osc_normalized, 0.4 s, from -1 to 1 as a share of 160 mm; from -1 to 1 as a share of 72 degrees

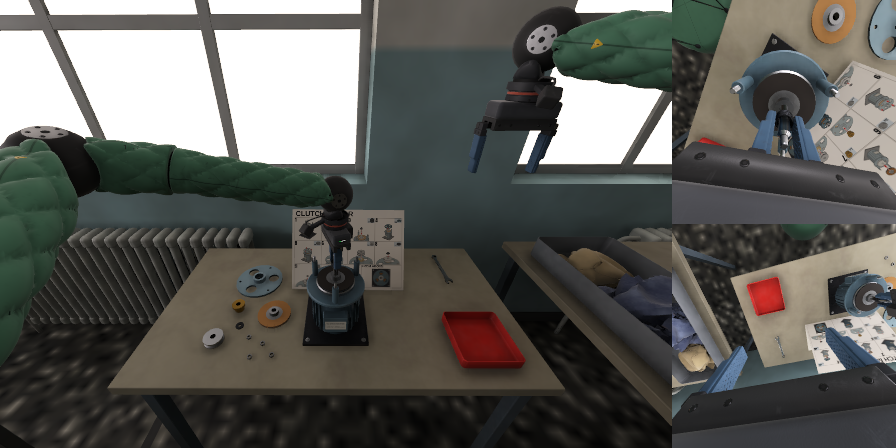R 663 -345 541, 0 0 -100, 0 100 0, 110. L 722 -1 245, 0 0 -100, 95 32 0, 24. Base. Head 0 30. Camera 155 -3 705, 86 0 -51, 0 -100 0

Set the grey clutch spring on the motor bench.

[-0.005, 0.000, 0.002, 0.000, 0.000, 0.000, -1.00, -0.016, 0.032, 0.404, 0.000, -0.001, 0.007, 1.00, 0.000, 0.000, 0.000, 0.000, 0.000]
